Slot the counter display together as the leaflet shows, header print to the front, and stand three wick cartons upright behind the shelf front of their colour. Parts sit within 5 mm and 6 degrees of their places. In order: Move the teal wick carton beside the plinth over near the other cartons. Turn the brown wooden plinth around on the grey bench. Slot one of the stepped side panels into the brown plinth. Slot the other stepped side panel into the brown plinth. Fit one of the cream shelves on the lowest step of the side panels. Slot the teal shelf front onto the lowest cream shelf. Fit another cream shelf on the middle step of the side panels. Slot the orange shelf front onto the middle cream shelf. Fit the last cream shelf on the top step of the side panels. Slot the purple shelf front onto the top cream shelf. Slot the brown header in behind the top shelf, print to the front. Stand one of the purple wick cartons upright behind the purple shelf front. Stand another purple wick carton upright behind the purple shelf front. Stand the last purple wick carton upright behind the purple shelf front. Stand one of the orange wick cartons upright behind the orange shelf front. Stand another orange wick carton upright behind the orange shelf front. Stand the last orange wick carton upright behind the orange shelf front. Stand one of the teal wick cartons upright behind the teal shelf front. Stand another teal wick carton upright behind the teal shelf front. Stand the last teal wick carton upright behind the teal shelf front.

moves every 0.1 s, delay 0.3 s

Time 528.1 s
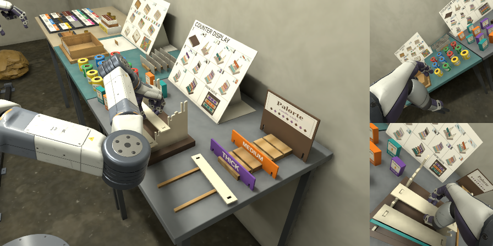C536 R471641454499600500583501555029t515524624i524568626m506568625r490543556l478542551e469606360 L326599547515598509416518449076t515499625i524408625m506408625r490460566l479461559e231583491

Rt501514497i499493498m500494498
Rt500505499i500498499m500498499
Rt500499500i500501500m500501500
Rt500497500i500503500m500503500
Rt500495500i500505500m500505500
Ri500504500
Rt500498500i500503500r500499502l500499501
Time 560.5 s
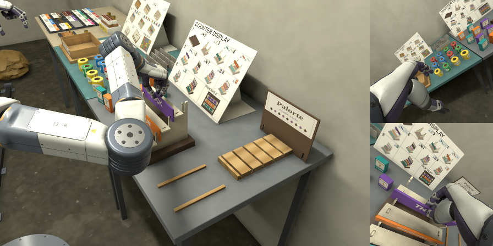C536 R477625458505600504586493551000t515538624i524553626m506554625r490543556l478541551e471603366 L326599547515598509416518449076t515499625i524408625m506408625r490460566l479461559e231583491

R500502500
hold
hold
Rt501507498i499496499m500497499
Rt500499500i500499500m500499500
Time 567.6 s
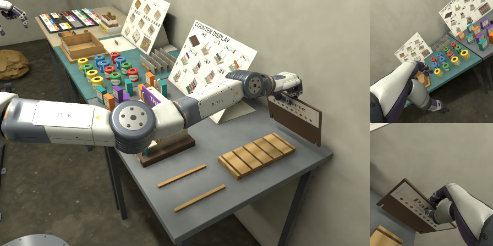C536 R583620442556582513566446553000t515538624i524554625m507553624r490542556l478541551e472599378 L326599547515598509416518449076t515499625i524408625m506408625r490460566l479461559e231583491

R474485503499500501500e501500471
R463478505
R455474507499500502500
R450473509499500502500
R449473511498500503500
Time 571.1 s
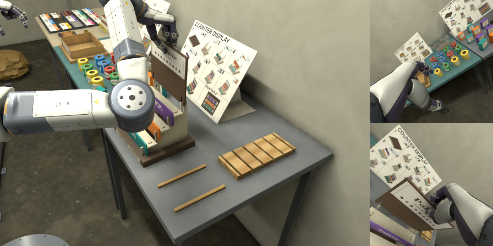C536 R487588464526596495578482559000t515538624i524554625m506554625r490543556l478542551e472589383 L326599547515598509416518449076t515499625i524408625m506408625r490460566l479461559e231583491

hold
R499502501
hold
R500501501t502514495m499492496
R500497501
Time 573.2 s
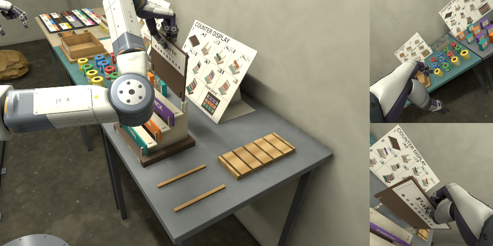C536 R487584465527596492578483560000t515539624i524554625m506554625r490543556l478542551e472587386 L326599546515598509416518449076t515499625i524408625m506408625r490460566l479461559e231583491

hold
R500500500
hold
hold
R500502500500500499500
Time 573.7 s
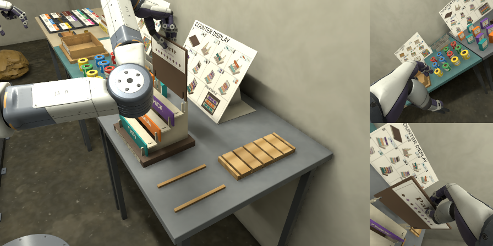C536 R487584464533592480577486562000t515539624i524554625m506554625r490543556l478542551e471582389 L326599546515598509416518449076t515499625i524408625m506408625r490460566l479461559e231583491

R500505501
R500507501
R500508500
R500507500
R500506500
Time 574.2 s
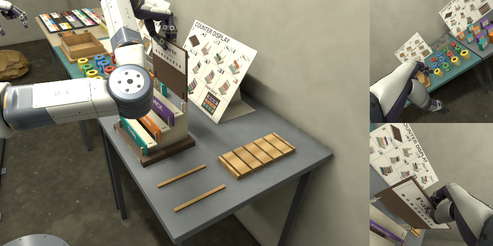C536 R487585465534592480577485562000t515539624i524554625m506554625r490543556l478542551e471583389 L326599546515598509416518449076t515499625i524408625m506408625r490460566l479461559e231583491

hold
hold
hold
R500504499
R500508499
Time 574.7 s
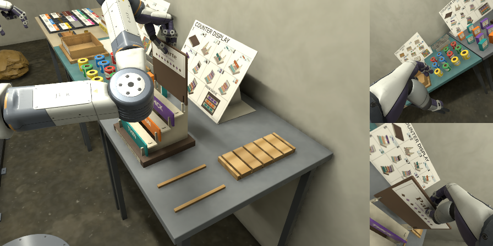C536 R487588465534592480577485562000t515539624i524554625m506554625r490543556l478542551e471585388 L326599547515598509416518449076t515499625i524408625m506408625r490460566l479461559e231583491

R500511499
R500510499
R500506500
R500502500
hold
hold
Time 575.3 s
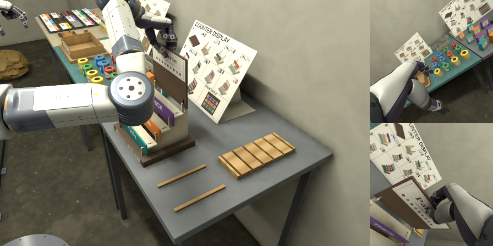C536 R487592464534592480577485562000t515539624i524554625m506554625r490543556l478542551e471587387 L326599547515598509416518449076t515499625i524408625m506408625r490460566l479461559e231583491

hold
R500502501500501501500
R500503501
R500505501
R500506500
R499506500
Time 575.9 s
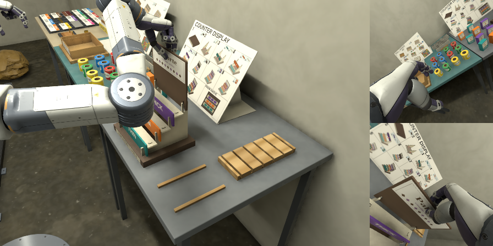C536 R487593465533592480578486561000t515539624i524554625m506554625r490543556l478542551e471587387 L326599546515598509416518449076t515499625i524408625m506408625r490460566l479461559e231583491

R499504500
R500502500
hold
hold
R500503500
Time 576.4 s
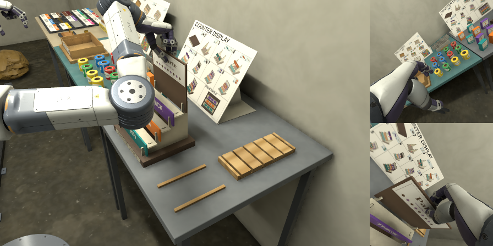C536 R487595465533592480578486561000t515539624i524554625m506554625r490543556l478542551e471588387 L326599546515598509416518449076t515499625i524408625m506408625r490460566l479461559e231583491

R500507500500499500500
R500513499
R500516499500499501500
R500514499e501504494
R500510500
R499505500
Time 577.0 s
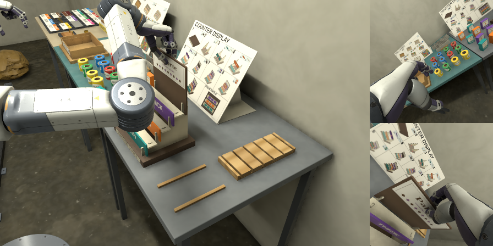C536 R487598465533592480577486562000t515539624i524554625m506554625r490543556l478542551e471590386 L326599547515598509416518449076t515499625i524408625m506408625r490460566l479461559e231583491

hold
hold
R500500500
hold
Rt500507498i499497499m500496498
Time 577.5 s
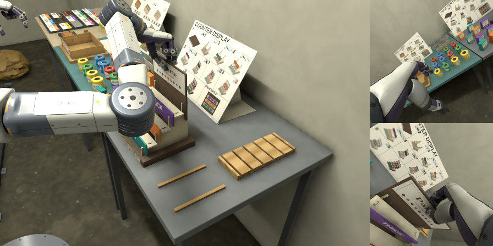C536 R487602464532593480577486562000t515539624i524555625m506554625r490543556l478542551e472591384 L326599547515598509416518449076t515499625i524408625m506408625r490460566l479461559e231584492

Rt501500500i500499500m500499500
R500500500t500498500i500502500m500502500
Rt500496500i500504500m500505500
Rt500495500i500507500m500508500r500499502l500499501
Rt500495500r500497503l501497503
Rt500497500r500499505l500498504
Rt500499500m500501500r500499503l501498506
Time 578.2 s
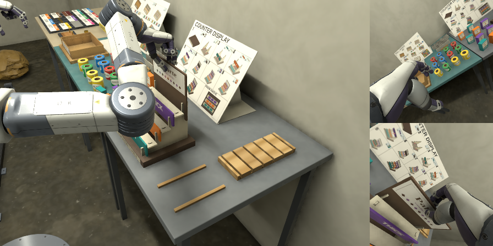C536 R487602464532593480577487562005t515536624i524556625m506556625r490543556l478542551e472591384 L326599547515598509416518449076t515499625i524408625m506408625r490460566l479461559e231584492

R500497500r500501505
R500492500r500499505l501500504
R497484500r500499505
R493476500l500500502
R483476500e499484509
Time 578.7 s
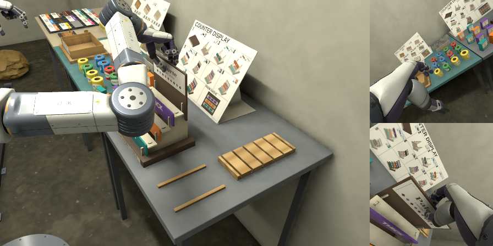C536 R487602464532593480577487562016t515532624i524562625m506562625r490541561l478539557e472591384 L326599547515598509416518449076t515499625i524408625m506408625r490460566l479461559e231584492

R472483499e499478506 Le500498499
R470491499e499478504
R476495499e499483503
R487498500
R495500500
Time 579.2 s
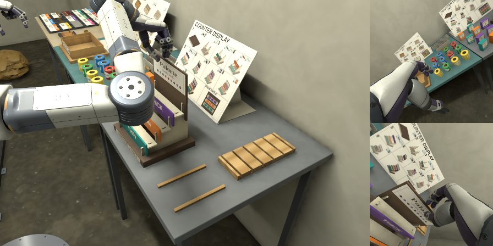C536 R480593464532593480577486562016t515532624i524562625m506562625r490540566l478539560e471585387 L326599547515598509416518449076t515499625i524408625m506408625r490460566l479461559e231583491

hold
hold
hold
B501503495
B504510481
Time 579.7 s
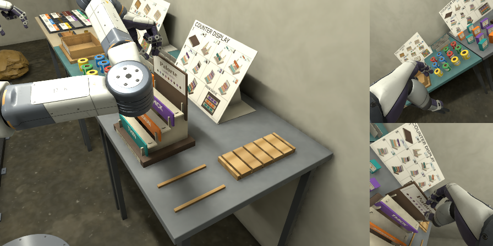C536 R474592464532592480577486562016t515532624i524562625m506562625r490540566l478539560e471581388 L326599547515598509416518449076t515499625i524408625m506408625r490460566l479461559e231583491

B508520463
B510527452
B510528452
B507523460
B503513477
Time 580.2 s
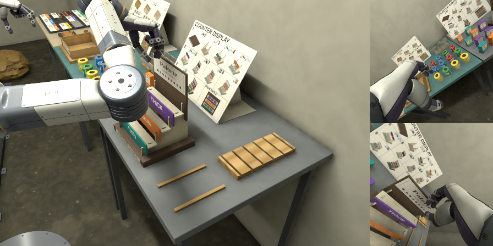C536 R476592458531593478582486556016t515532624i524562625m506562625r490540566l478539560e468581384 L335599551516598508412518456076t515499625i524408625m506408625r490460566l479461559e235583501

hold
hold
hold
hold
hold
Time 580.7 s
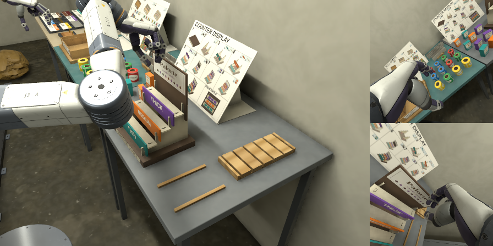C536 R477592451528593475587486548016t515532624i524562625m506562625r490540566l478539560e461581377 L345599558516598506408518465076t515499625i524408625m506408625r490460566l479461559e243583521

hold
hold
R500501500
R497504504501499500500e500497499
R493508510502499500500e499492502
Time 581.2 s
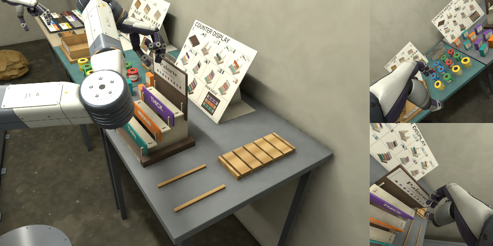C536 R477592451528592475587487548016t515532624i524562625m506562625r490540566l478539560e461581377 L345599558517598506408518464076t515499625i524408625m506408625r490460566l479461559e243583520

R486514518503498500500e499487504
R480521526505497501500t500494500i499506500m500506500e498487511
R475526533506496501500t500490500i499510500m500510500e499495516
R473531536507496501500e499509523
R472532537507495501500i500505500e498515527
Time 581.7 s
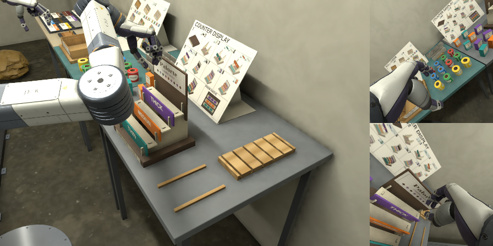C536 R473596456529593478586485549016t515532624i524562625m506562625r490540566l478539560e461578378 L345599558516598506408518464076t515499625i524408625m506408625r490460566l479461559e243584520

R472532537507495501500e497518528
R472531537507495501500e495518530
R472531537507496501500e494517529
R472531537507496501500
R472532538507495501500
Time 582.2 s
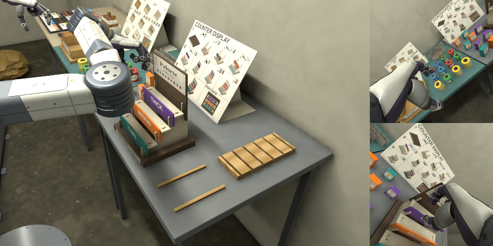C536 R459611475529595491582480554035t515522624i523572626m506572625r490540566l478539560e460581389 L345599558516598506408518464076t515499625i524408625m506408625r490460566l479461559e243583520

R472531537507495501500
R472531537507495501500
R472531537508496501500e487519526
R472532537508496501500
R474529534507496501500
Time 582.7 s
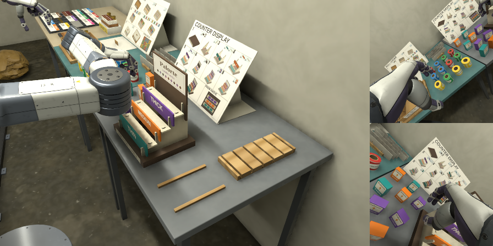C536 R445627494527596505578475557035t515522624i524572626m506572625r490540566l478539560e455591404 L345599558516598506408518464076t515499625i524408625m506408625r490460566l479461559e243584520

R477526531506496501500
R483519523504497501500
R489513514503498501500
R495506506
hold
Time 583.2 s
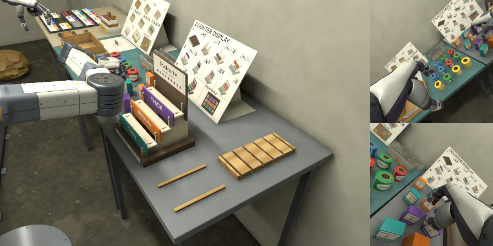C536 R432641512524595517574470560035t515522624i524572626m506572625r490540566l478539560e448601417 L345599558516598506408518464076t515499625i524408625m506408625r490460566l479461559e243583520

hold
hold
R500503501500499499500
R499508502500497499500e500500500
R499515502500497500500e500503498
R499518502500497500500
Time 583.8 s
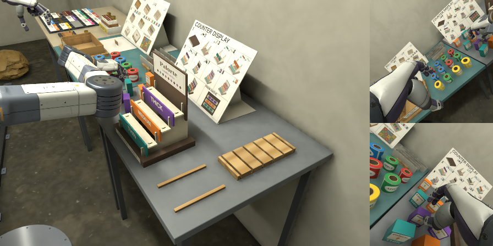C536 R430644515524595520574469560035t515522624i524572626m506572625r490540566l478539560e445604420 L345599558517598506408518464076t515499625i524408625m506408625r490460566l479461559e243583520

R499517500
R500512500t500505500i500495500m500495500
R501506499
Ri500495500m500495500
R501500499t500504500i500494500m500495500
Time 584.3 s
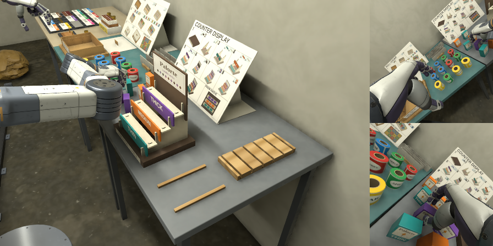C536 R429650516524595520571469563035t515522624i524572626m506572625r490540566l478539560e445606419 L345599558517598506408518464076t515499625i524408625m506408625r490460566l479461559e242583520

Rt500503500i500495500m500495500
Rt500501500i500494500m500494500
Rt500502499i500498499m500499499
Rt500507498i500497498m500498498r500500498l501500498
Rt501513497i499497498m500497498r500500497
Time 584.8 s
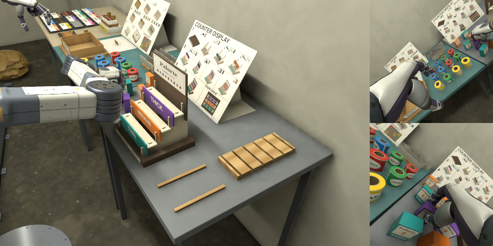C536 R430652515524595520571469563023t515526624i524564626m506564626r490540566l478539560e445607419 L345599558517598506408518464076t515499625i524408625m506408625r490460566l479461559e242583520

Ri499496499l501500497
R500499500r500500497l501500497
R500497500i499494499m500495498r500500497
R500493500r500500497l501500498
R500487500r500500497l500500498
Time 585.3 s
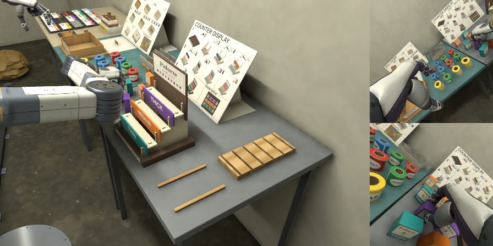C536 R430652515524595520571469563021t515528624i524564625m506564625r490540563l479539557e445607419 L345599558517598506408518464076t515499625i524408625m506408625r490460566l479461559e243583520

R500483500
R500484500r500501497l500500498
R500488500
R500494500
Rr499501498l500501499
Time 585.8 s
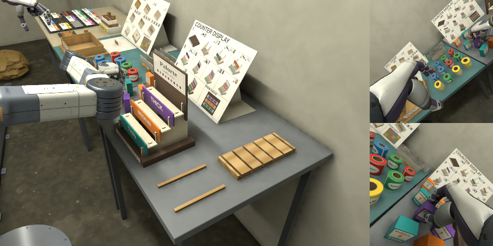C536 R430647515524595521571469563020t515528624i523563625m507564625r490540560l479539554e446605419 L345599558517598506408518464076t515499625i524408625m506408625r490460566l479461559e243583520

hold
hold
R501494497501501500500r500502499l500501499e503494498
R503487494
R507474489501501499500
R509463484501502499500
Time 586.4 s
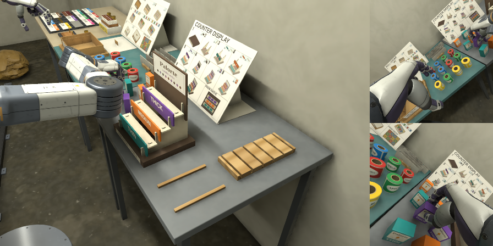C536 R430644515524595520571469563020t515528624i523563625m507564625r490541557l479540552e446604419 L345599558517598506408518464076t515499625i524408625m506408625r490460566l479461559e243583520

R511454480501502498500e512477486
R512451477502503498500e513474483
R514451476e513473480
R517452474501503499500
R521456469501503498500
